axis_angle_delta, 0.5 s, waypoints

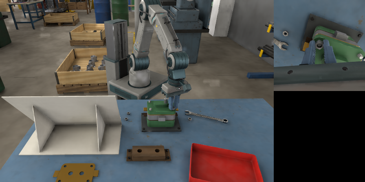R 480 -249 123, 0 0 -100, -41 -91 0, 16. Base. Camera 837 -902 635, -57 64 -51, 75 66 -1

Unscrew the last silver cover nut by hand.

rotation: 0.00 0.01 1.00 65.0; gripper: 0.0
base: 0.1 0.0 0.0
